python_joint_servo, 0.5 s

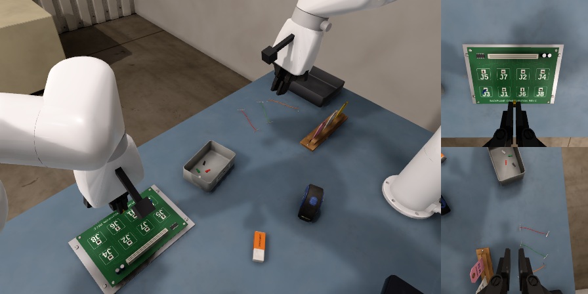R joints 23 -13 -22 142 9 47 -80, 454 -290 166, 6 20 -98, 97 -25 1, 12. L joints 131 -47 -103 118 -54 63 -131, 526 173 95, 0 0 -100, 10 100 0, 3. Camera 224 317 572, 37 -58 -72, -79 -61 9
right.servo_j([0.395, -0.220, -0.375, 2.472, 0.162, 0.820, -1.404])
right.gripper.move(0.012)
left.servo_j([2.284, -0.820, -1.791, 2.063, -0.940, 1.091, -2.281])
left.gripper.move(0.003)

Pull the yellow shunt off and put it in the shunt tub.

left.servo_j([2.647, -0.852, -1.872, 1.931, -0.927, 1.114, -2.074])
left.gripper.move(0.000)
